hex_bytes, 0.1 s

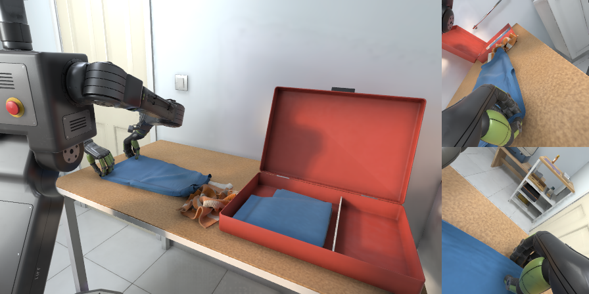R -425 485 1211, 6 100 -3, -92 7 38, 25, tips 15 26 124, 21 67 125, 4 66 125, -12 66 121, -28 68 110. L -495 488 1009, 16 99 -5, -92 17 35, 2, tips 17 -45 119, 21 -61 123, 4 -64 123, -13 -65 122, -27 -67 109. Base. Camera 501, 1 33 95, 100 -4 0

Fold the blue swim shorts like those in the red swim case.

7FC7EE804812801800D6B80685C7E58007CF7ED8007F87F38007E48008007DA8008047F480882F800800FFF8017ED7F48018117FB8068117FD80080D80080080E800800800800
